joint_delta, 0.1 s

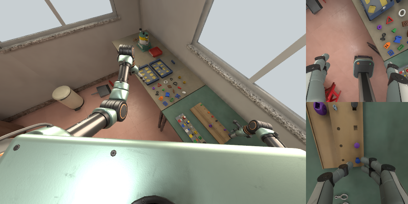R joints -19 51 73 54 -59 41, 294 -589 54, 3 -4 -100, 57 -82 5, 17, tips 0 -18 146, 12 17 146, -12 17 147. L joints 38 -9 70 -8 -108 93, 598 164 262, 0 0 -100, 0 -100 0, 126, tips 0 75 145, 12 -74 147, -12 -74 147. Torso joints 890. Base. Camera 118 1 853, 47 3 -88, 5 -100 0

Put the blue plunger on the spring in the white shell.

R512488482493502487500t500500500i500500500m500500500 L500500500500500500500 B500500500
